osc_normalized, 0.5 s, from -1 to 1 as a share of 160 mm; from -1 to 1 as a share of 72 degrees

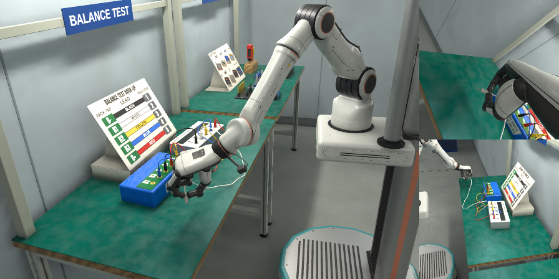R 595 494 105, 29 -7 -95, 87 43 24, 0, tips 24 54 154, 26 78 157, 9 64 89, -15 61 79, -31 60 72. Base. Camera 229 1411 756, 26 -87 -42, -96 -26 -5

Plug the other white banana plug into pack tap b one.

[0.180, -0.224, 0.340, -0.264, -0.228, 0.213, 1.00, 0.000, 0.000, 0.000, 0.000, 0.000, 0.000, 0.000, 0.000, 0.000, 0.000, 0.000, 0.000, 0.000, 0.000, 0.000, 0.000, 0.000, 0.000]
